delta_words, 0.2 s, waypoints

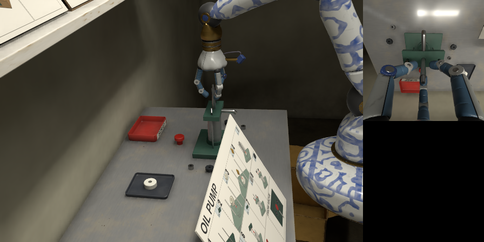R 65 516 1157, 0 100 0, -67 0 -75, 29, tips 0 -23 147, 19 11 147, -20 11 147. Base. Camera 721, -4 47 88, 100 8 0

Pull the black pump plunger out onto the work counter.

R down 21 tipaway 0 close 15t500509500i493496500m507496500 B500500500
